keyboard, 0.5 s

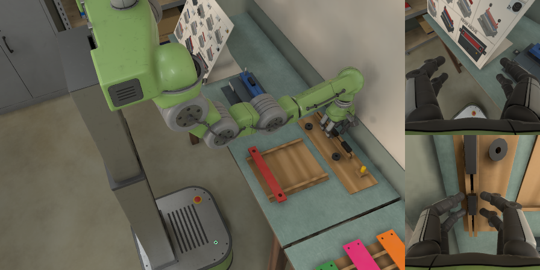R 402 1103 868, 0 100 0, -93 0 -36, 28, tips 18 -22 146, 18 22 147, -18 22 147, -18 -22 146. L -126 1044 1159, 25 62 75, 95 0 -32, 101, tips 18 59 146, 18 -58 147, -18 -58 146, -18 59 147. Base. Camera 1999, -6 78 62, 100 8 0

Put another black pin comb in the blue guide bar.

R> x11 thumb 0 5 0 index 0 -7 0 middle 0 -6 0 ring 0 6 0
